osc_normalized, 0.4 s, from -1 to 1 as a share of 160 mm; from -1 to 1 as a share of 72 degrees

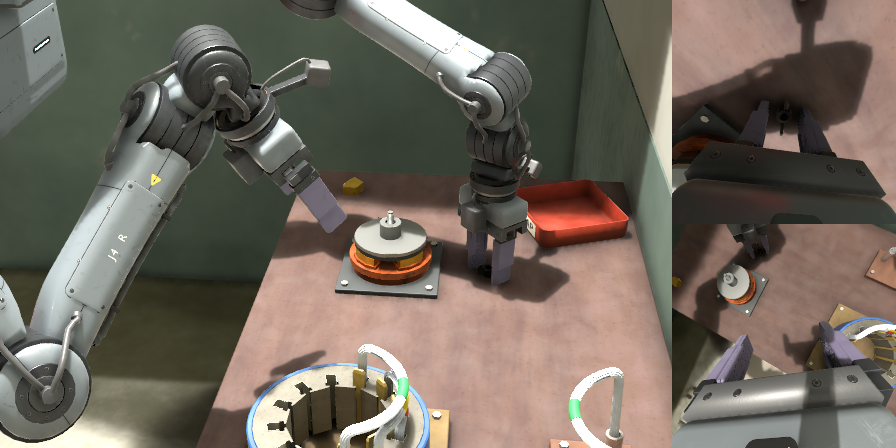R 395 38 247, 39 31 -87, 61 -79 -1, 94. L 608 278 13, -1 0 -100, 66 -75 0, 42. Base. Camera 579 -861 740, -15 85 -50, 99 15 -3

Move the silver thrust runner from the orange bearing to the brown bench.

[0.000, 0.000, 0.000, 0.000, 0.000, 0.000, -1.00, 0.000, 0.000, 0.067, 0.000, 0.000, 0.000, 0.10, 0.000, 0.000, 0.000]
